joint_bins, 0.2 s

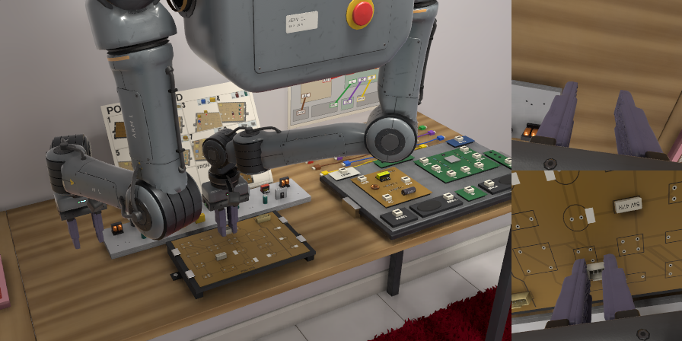R joints -5 2 -49 87 19 -82 30, 275 16 53, 0 0 -100, 0 100 0, 17. L joints -13 -4 21 102 -36 -88 15, 329 320 93, 0 0 -100, 0 100 0, 40. Torso joints 656. Base. Camera -787 451 840, 79 -38 -49, -45 -89 -2

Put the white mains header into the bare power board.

130 126 102 124 140 129 142 0 128 128 128 128 128 128 128 108 128 128 128 128
